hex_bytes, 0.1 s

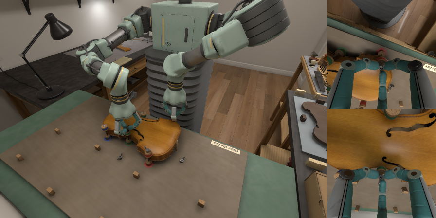R -152 475 465, 0 100 0, 64 0 -77, 14, tips 0 -16 133, 12 7 132, -12 10 132. L 46 474 550, 0 100 0, 93 0 37, 14, tips 0 14 132, 13 -8 133, -15 -5 131. Base. Camera 1392, 0 62 78, 100 0 0

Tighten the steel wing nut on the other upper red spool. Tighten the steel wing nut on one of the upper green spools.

8027FC7FC8027FE643B988007CD8058328157FF7B781F806800800800802804651B9C80083B80282C7E78017C17CB808800800800
